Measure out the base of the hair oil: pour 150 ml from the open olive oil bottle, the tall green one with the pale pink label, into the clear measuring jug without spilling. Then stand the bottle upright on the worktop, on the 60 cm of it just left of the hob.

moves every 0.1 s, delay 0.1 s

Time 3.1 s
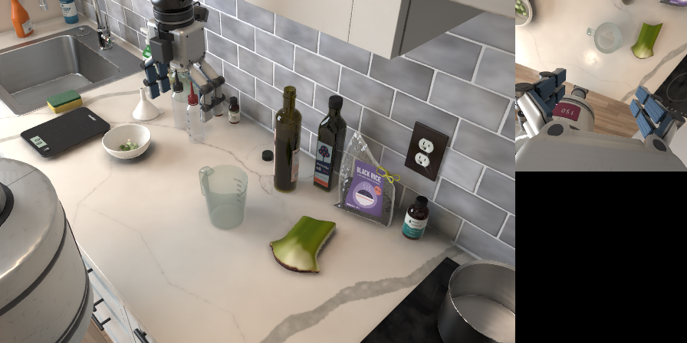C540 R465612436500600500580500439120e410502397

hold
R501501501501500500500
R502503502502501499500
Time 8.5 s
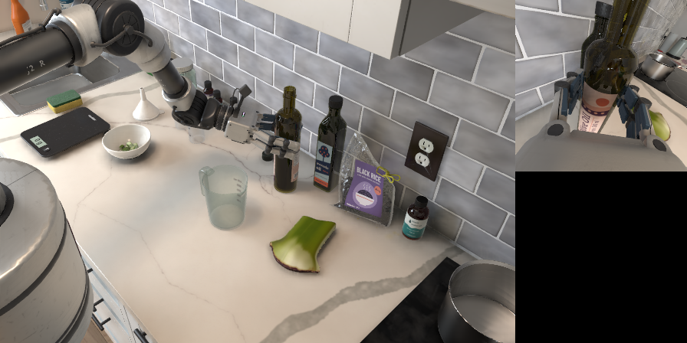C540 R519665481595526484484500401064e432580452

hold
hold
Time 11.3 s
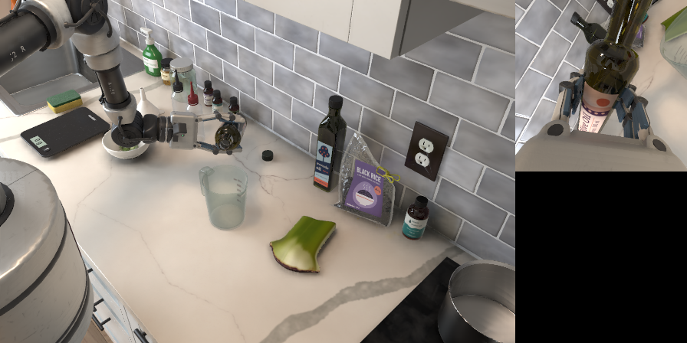C540 R484667489597518516490591460060e415575461

R500498500
hold
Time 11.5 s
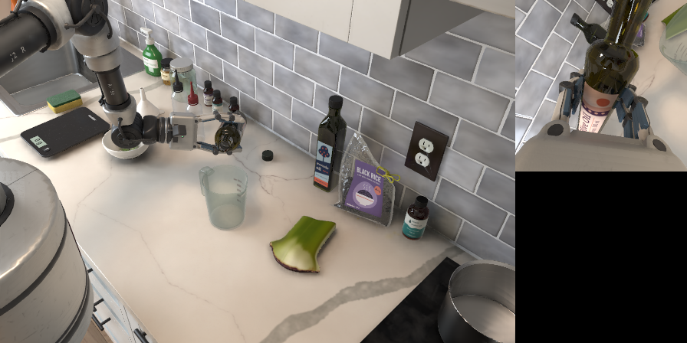C540 R484667489597518517490592462060e415575461

hold
hold
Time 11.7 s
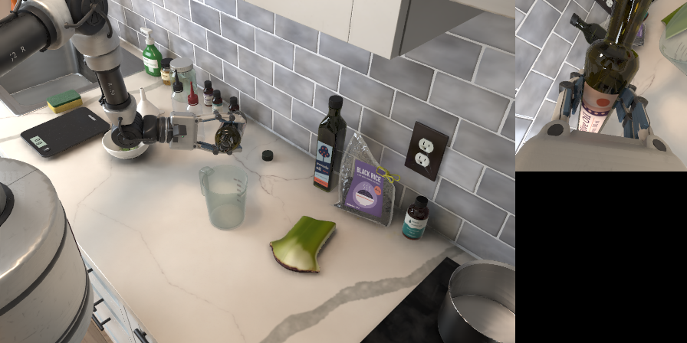C540 R484666489597518517490592462060e415575461

R499498500506500500500
R499498501510500499500
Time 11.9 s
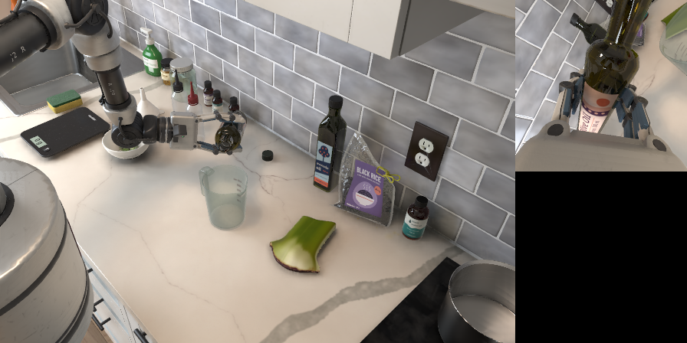C540 R484666489597518517490592462060e415575461

R500497501514500499500
R500496501515500499500
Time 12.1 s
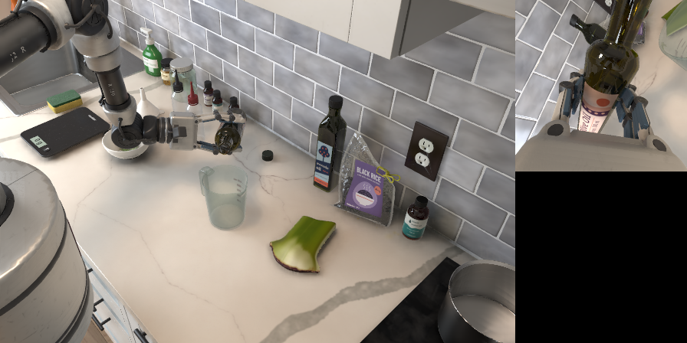C540 R484666490597517518490594468060e415575461

R500495501515500500500
R499493501514500500500
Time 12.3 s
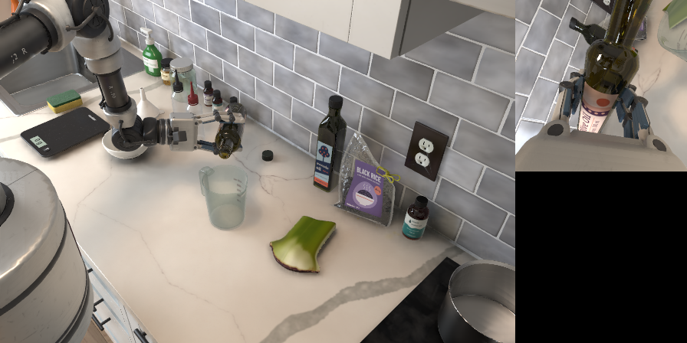C540 R484666490597514519490597477060e415576461

R500492500512500500500
R500491500511500499500
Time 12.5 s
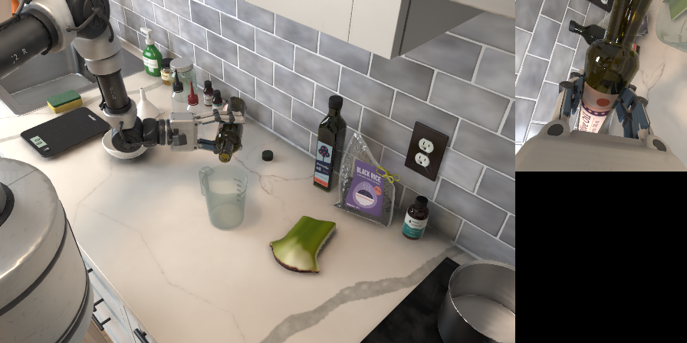C540 R484665490597513521490599486060e415577461

R500492499508500499500
R499494500506500499500
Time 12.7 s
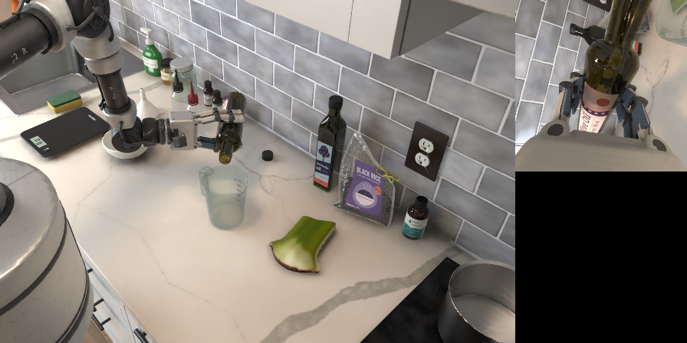C540 R484664490597511521491599493060e415576461

R499496500504500500500
hold
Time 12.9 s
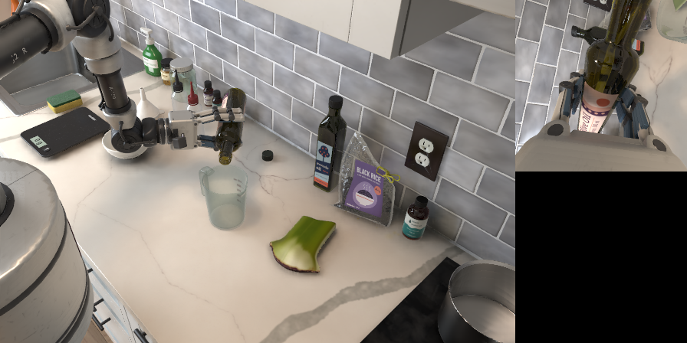C540 R484663490597509522491600496060e415576461

hold
R500498499
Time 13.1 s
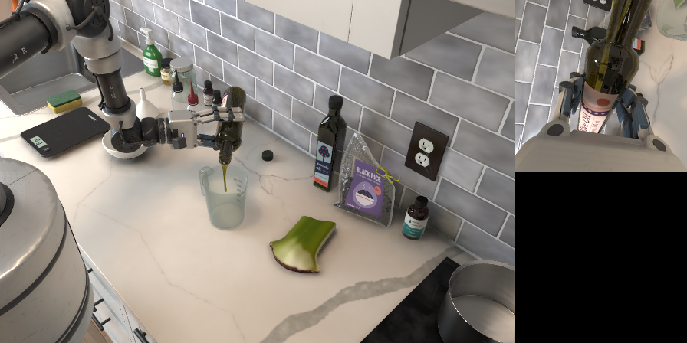C540 R484662490597509522491600498060e415576461

hold
hold
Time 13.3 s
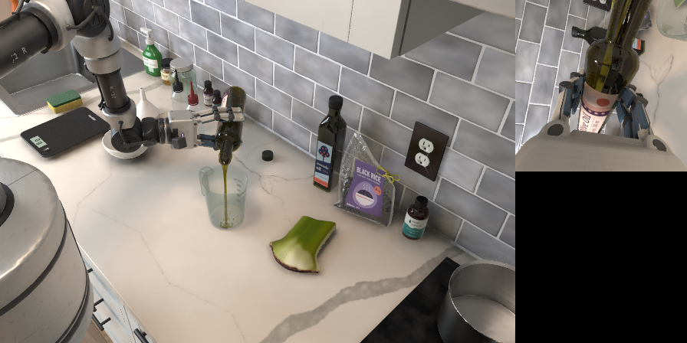C540 R484662490597509522491600498060e415576461

R500498500502500500500
hold
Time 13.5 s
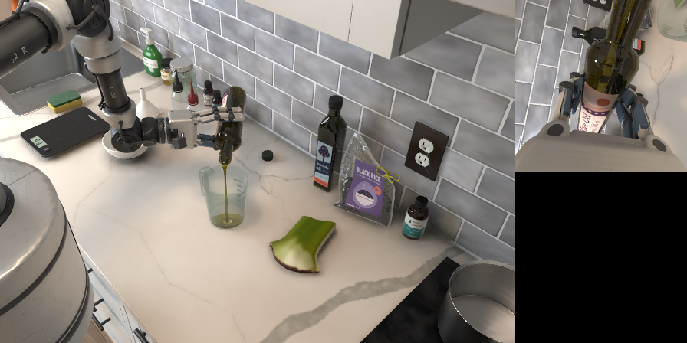C540 R484662490597509522491600498060e415576461

hold
hold
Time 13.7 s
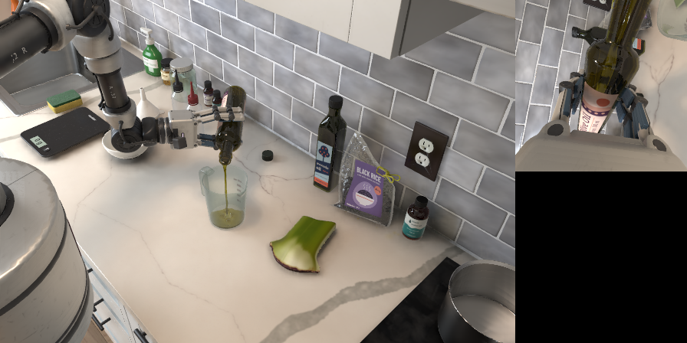C540 R484662490597509522491600499060e416575460

hold
R500498500
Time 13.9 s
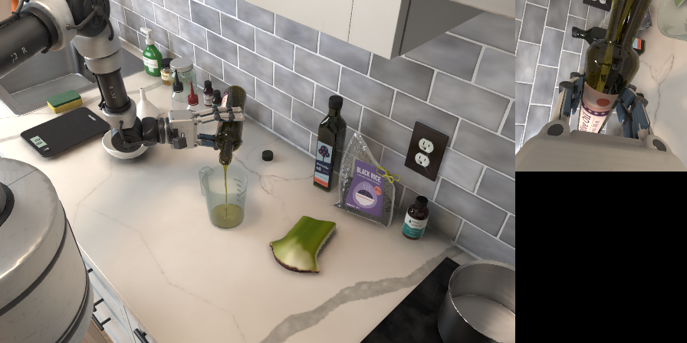C540 R484662490597509522491600499060e416575460

R500498500502500500500
hold
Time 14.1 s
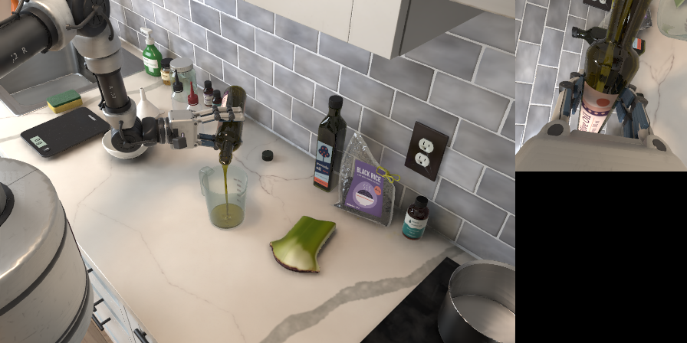C540 R484662490597509522491600499060e416575460

hold
R499498499
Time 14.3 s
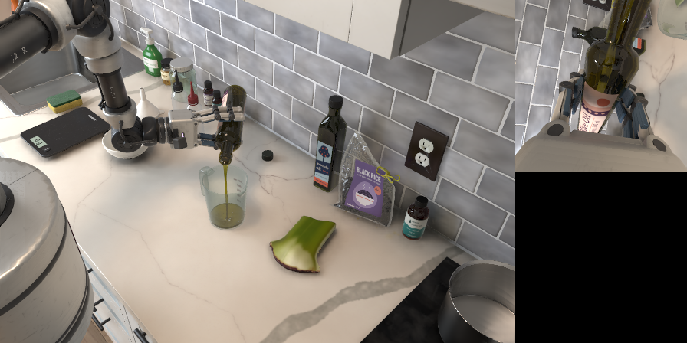C540 R484662490597509522491600500060e416575460

hold
hold
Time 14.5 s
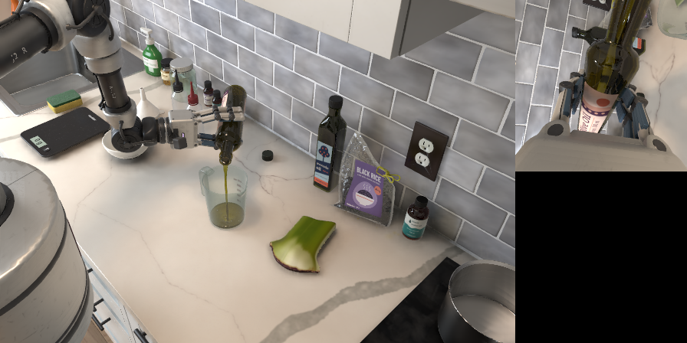C540 R484662490597509522491600500060e416575460

R500498500
hold
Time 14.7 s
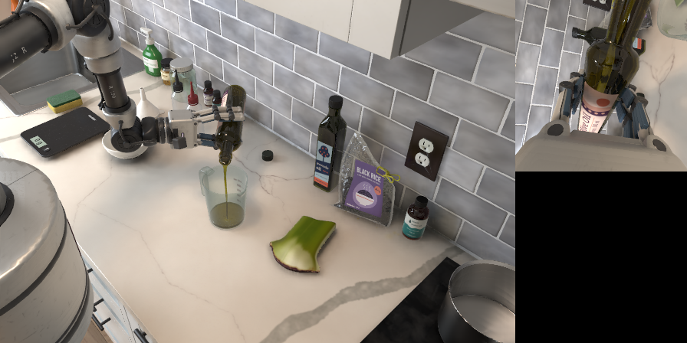C540 R484662490597509522491600500060e416575460

hold
hold
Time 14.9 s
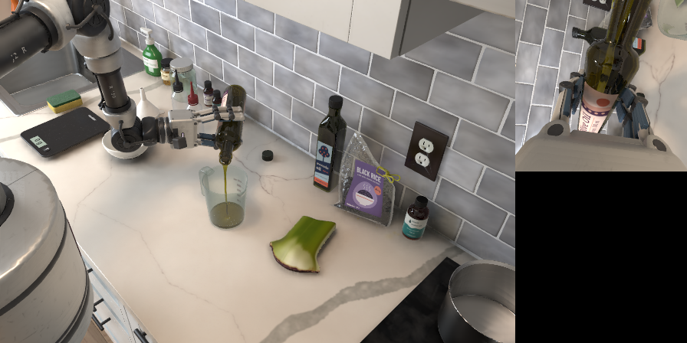C540 R484662490597509522491600500060e416575460

hold
hold
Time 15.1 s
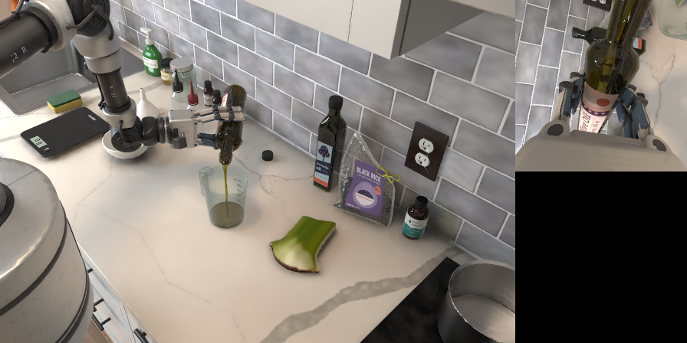C540 R484662490597509522491600500060e416575460

hold
hold
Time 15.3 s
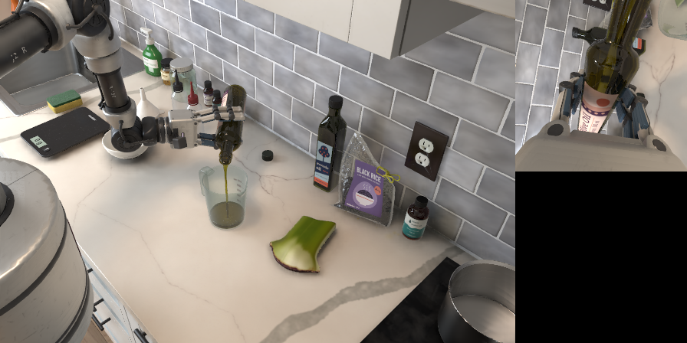C540 R484662490597509522491600500060e416575460

hold
hold
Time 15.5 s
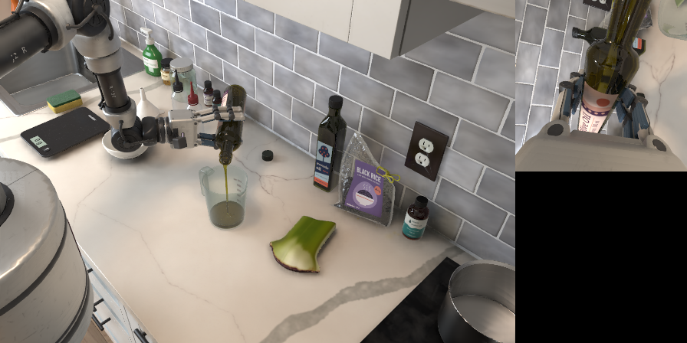C540 R484662490597509522491600500060e416575460

hold
hold
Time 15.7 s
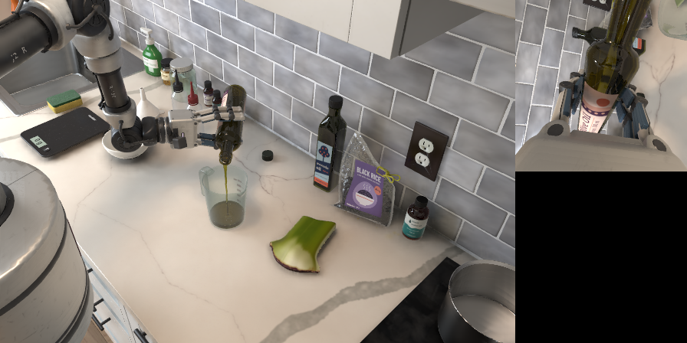C540 R484662490597509522491600500060e416575460

hold
hold
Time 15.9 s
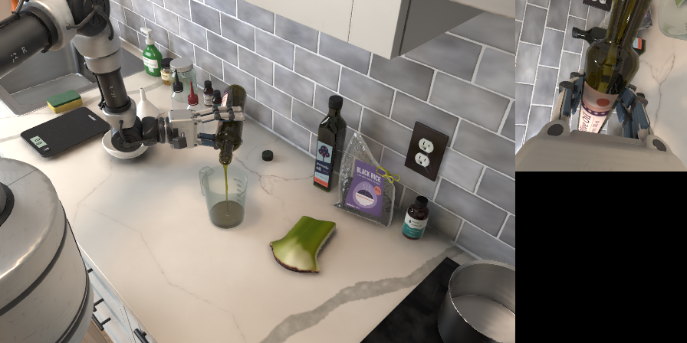C540 R484662490597509522491600500060e416575460

R500498500502500500500
hold
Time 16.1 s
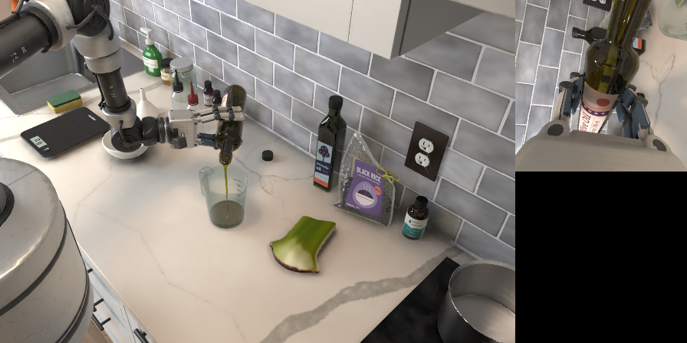C540 R484662490597509522491600500060e416575460

hold
hold
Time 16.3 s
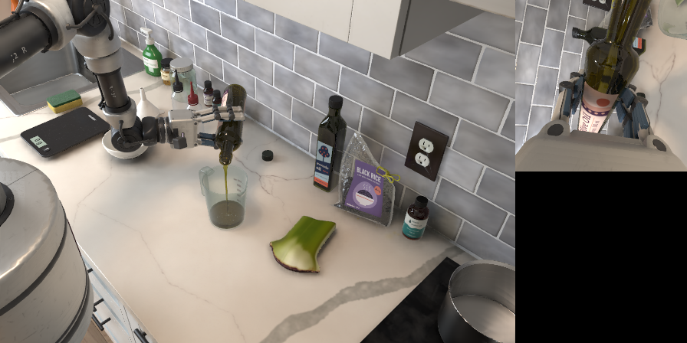C540 R484662490597509522491600501060e416575460

R499498500
hold
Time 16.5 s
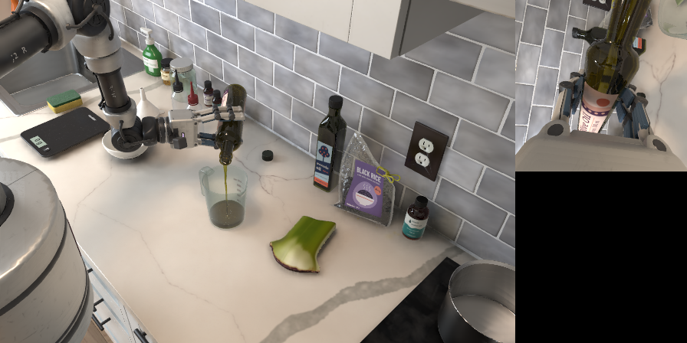C540 R484662490597509522491600501060e416575460

hold
R500498499
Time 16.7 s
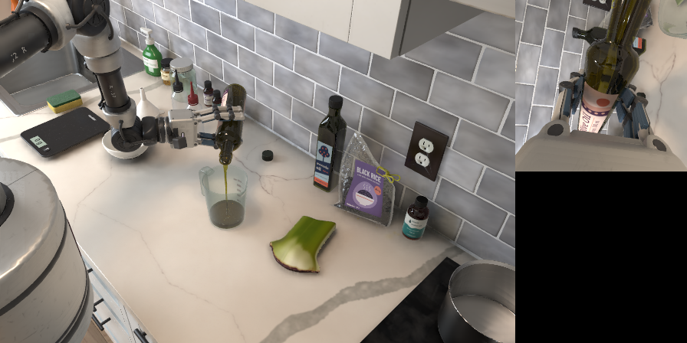C540 R484661490597509522491600501060e416575460

hold
hold
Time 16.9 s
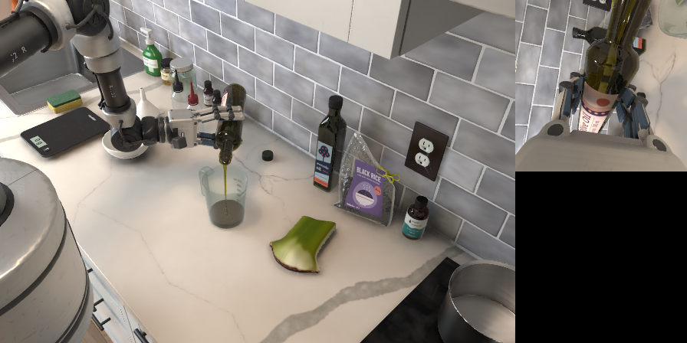C540 R484661490597509522491600501060e416575460

hold
hold
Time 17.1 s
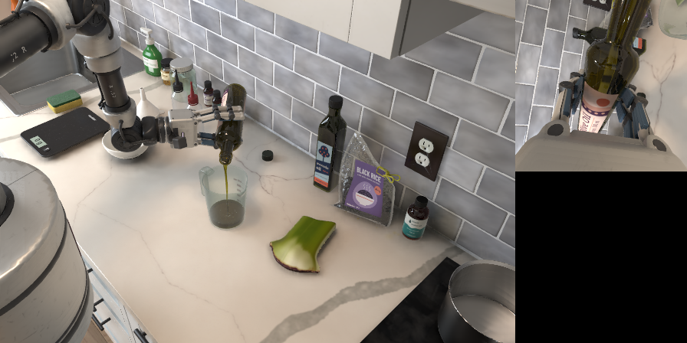C540 R484661490597509522491600501060e416575460

hold
hold
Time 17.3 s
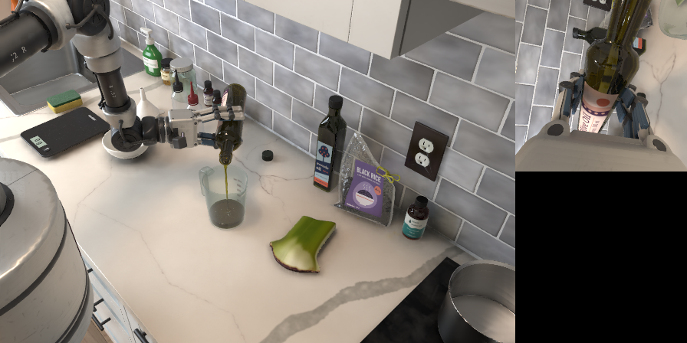C540 R484661490597509522491600501060e416575460

hold
hold
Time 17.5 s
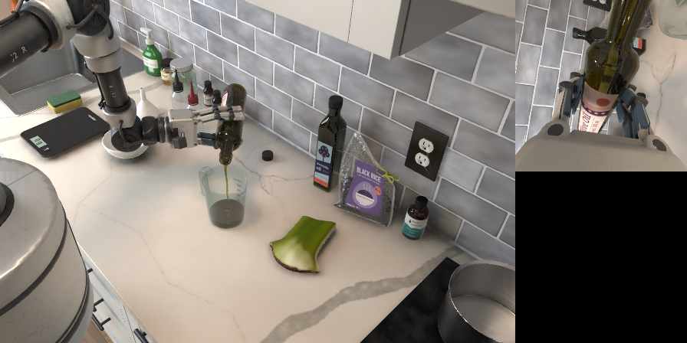C540 R484661490597509522491600501060e416575460

hold
hold
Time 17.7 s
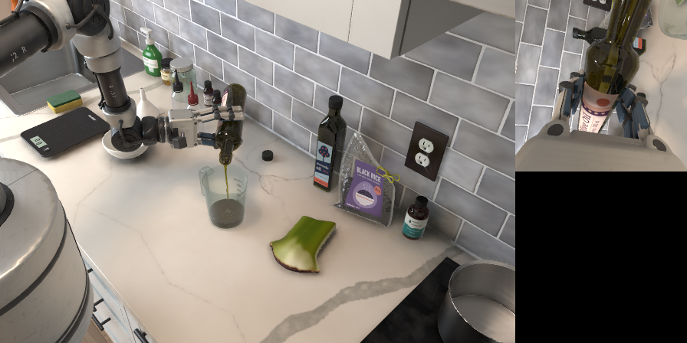C540 R484661490597509522491600501060e416575460

hold
R500498500502500499500
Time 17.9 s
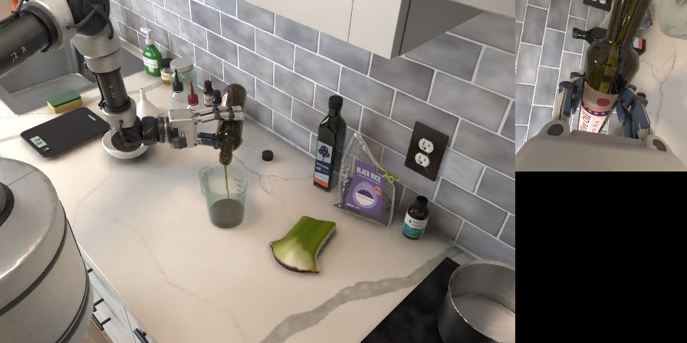C540 R484661490597509522491600501060e416575460

R499497500
R499497500502500500500
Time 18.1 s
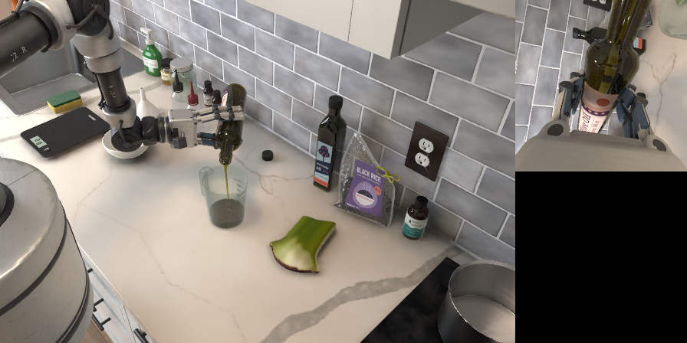C540 R484661490597508522491600501060e416575460

hold
hold
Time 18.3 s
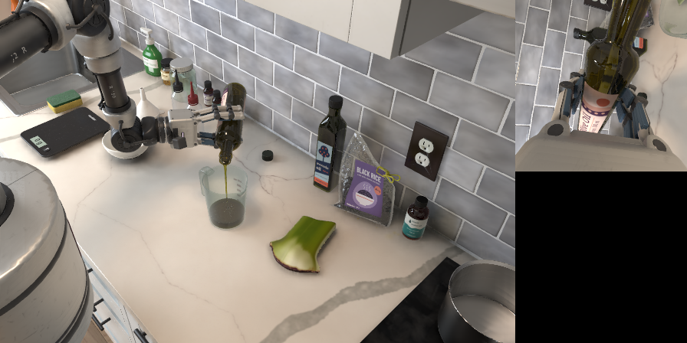C540 R484661490597508522491600502060e416575460

hold
hold
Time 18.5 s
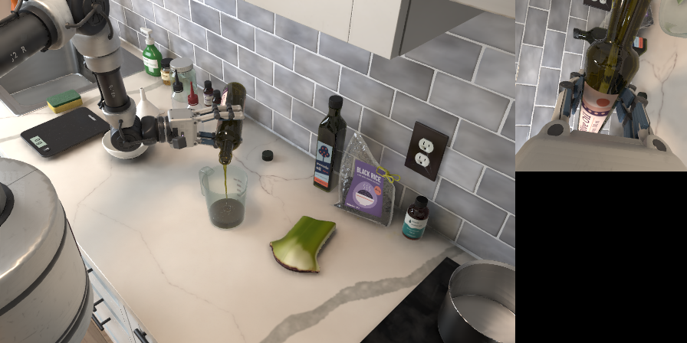C540 R484661490597508522491600502060e416575460

hold
hold
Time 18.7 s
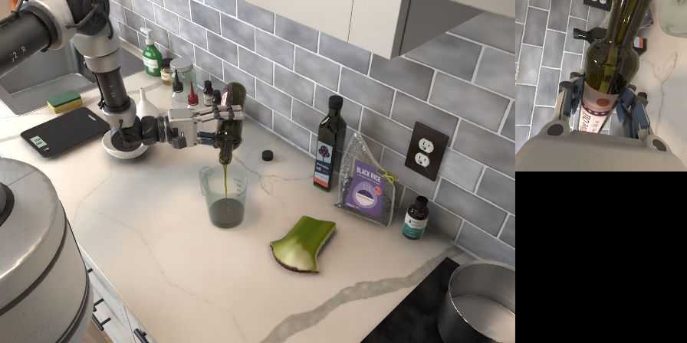C540 R484661490597508522491600502060e416575460

hold
hold
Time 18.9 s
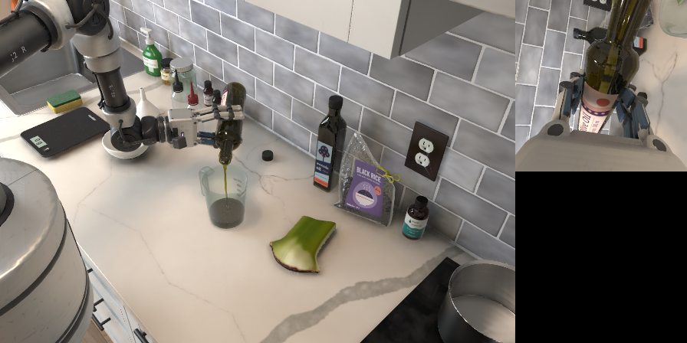C540 R484661490597508522491600502060e416575460

hold
hold
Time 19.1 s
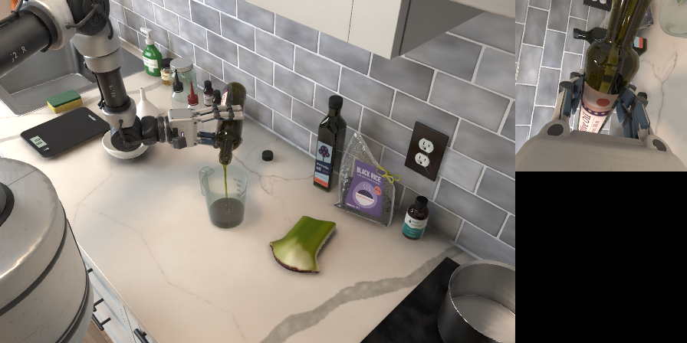C540 R484661490597508522491600502060e416575460

hold
hold
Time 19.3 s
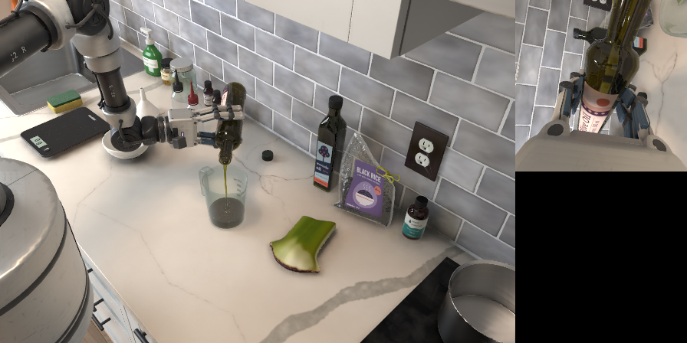C540 R484661490597508522491600502060e416575460

hold
hold
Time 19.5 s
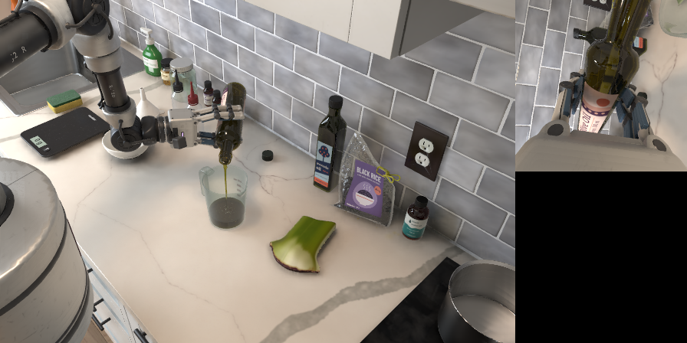C540 R484661490597508522491600502060e416575460

R500500500
R500504500496500500500
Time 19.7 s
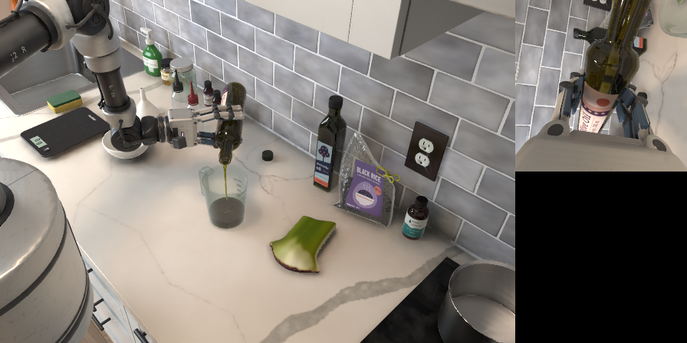C540 R484661490597508522491600502060e416575460

R500509500490500500500
R500511500486500500500
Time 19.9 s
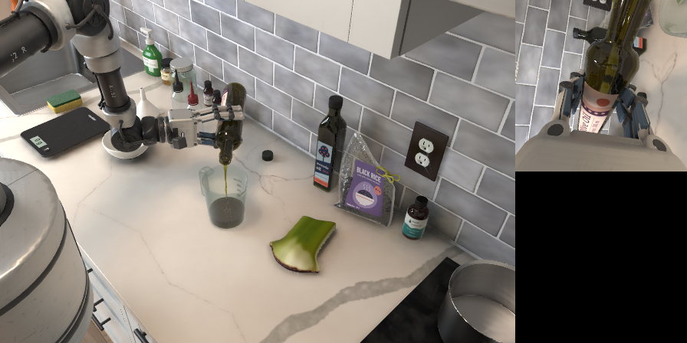C540 R484661490597509522491600500060e416575460

R499510500485500501500
R499506499488500501500
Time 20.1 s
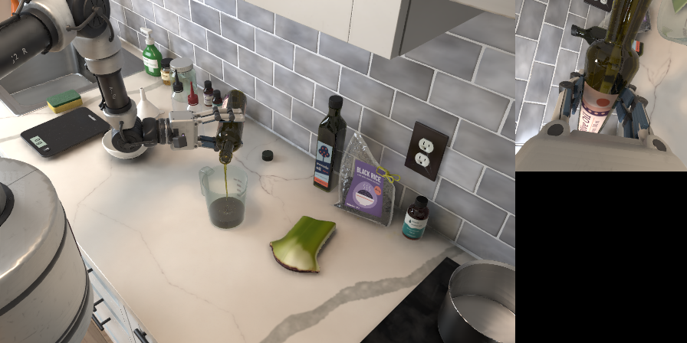C540 R484664490597511521491599490060e415576461

R499502499492500501500
R500500500497500500500
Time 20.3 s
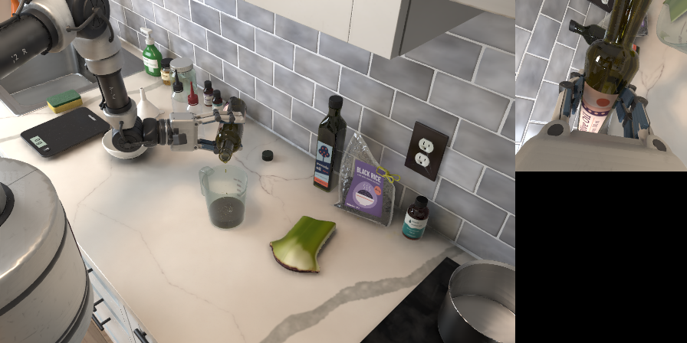C540 R484666490597514520490598480060e415576461

R500499500
hold
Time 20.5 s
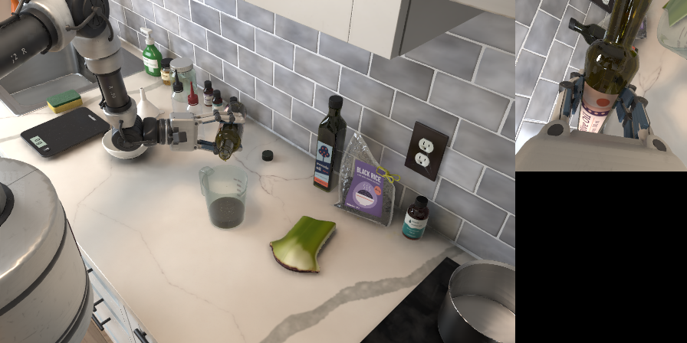C540 R484666490597515519490597476060e415576461

R499498500501500500500
hold
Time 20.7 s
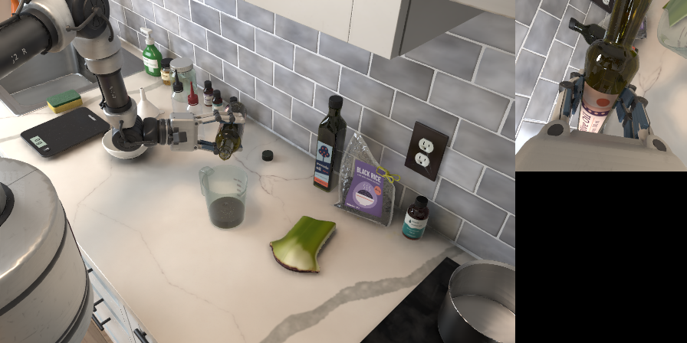C540 R484666490597515519490597476060e415576461

R500498500
hold
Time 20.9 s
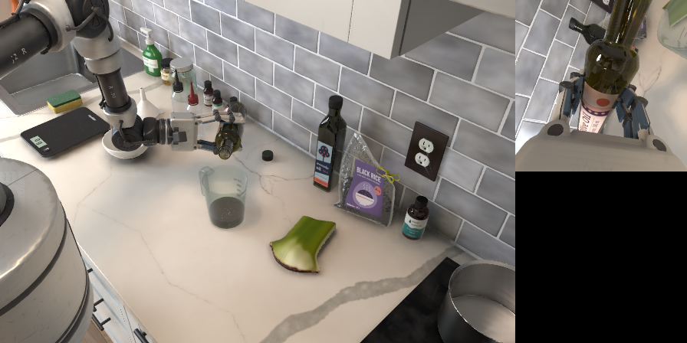C540 R484666490597515519490597476060e415576461

hold
hold
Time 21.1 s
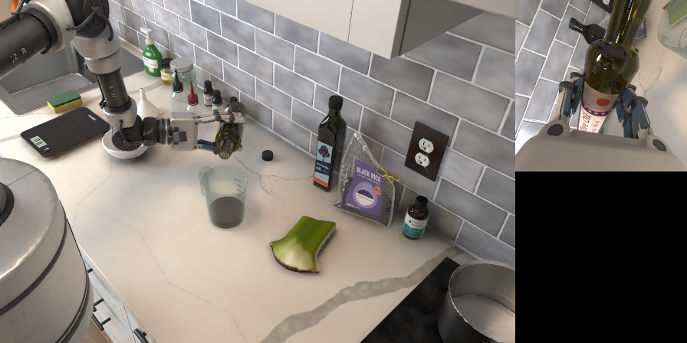C540 R484666490597515519490597476060e415576461

hold
hold
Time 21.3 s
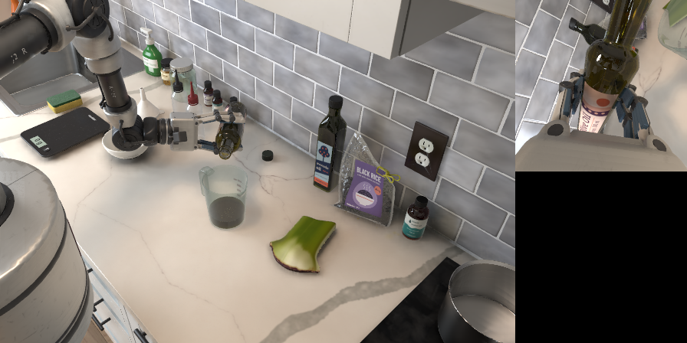C540 R484666490597515519490597476060e415576461

hold
hold
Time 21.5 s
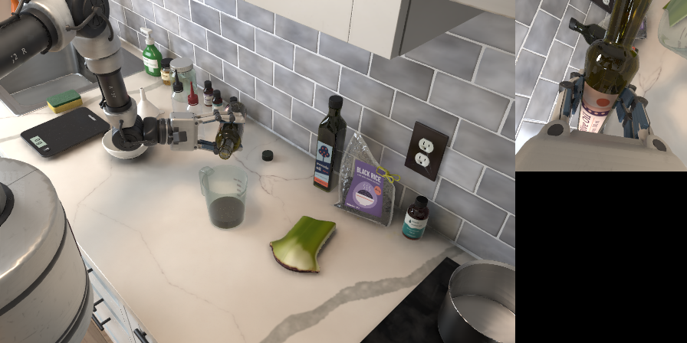C540 R484666490597515519490597476060e415576461

hold
hold
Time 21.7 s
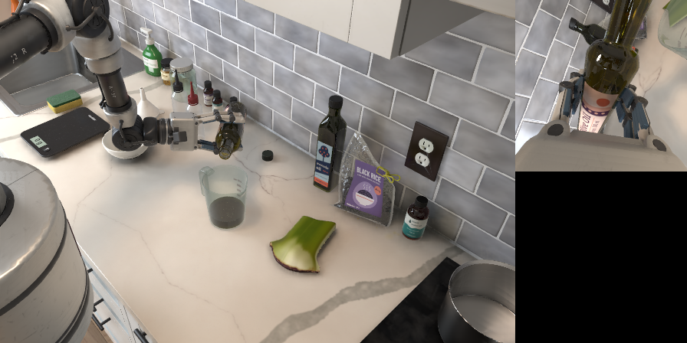C540 R484666490597515519490597476060e415576461

hold
hold
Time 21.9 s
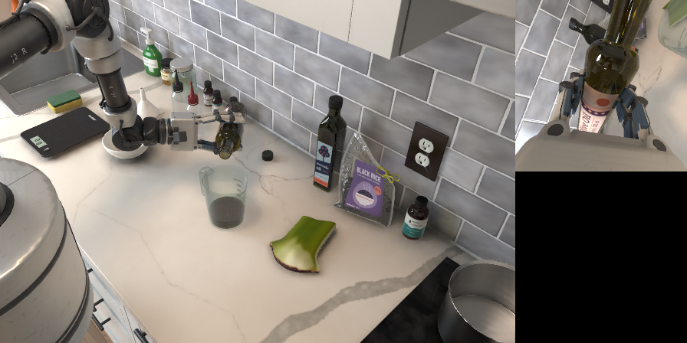C540 R484666490597515519490597476060e415576461

R499499500499500500500
R499499499497500500500
